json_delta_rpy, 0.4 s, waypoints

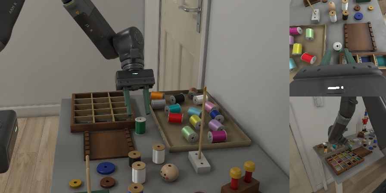R 540 -96 56, 0 -64 -77, -100 -1 0, 43. Base. Camera 357 -985 471, 20 90 -38, 98 -22 1

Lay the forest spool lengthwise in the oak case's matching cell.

{"arm": {"position": {"x": -0.2, "y": -23.3, "z": -26.8}, "rotation": {"roll": -0.1, "pitch": -0.4, "yaw": 0.0}}, "base": {"forward": 0.1, "left": 0.0, "turn_left": 0.0}}
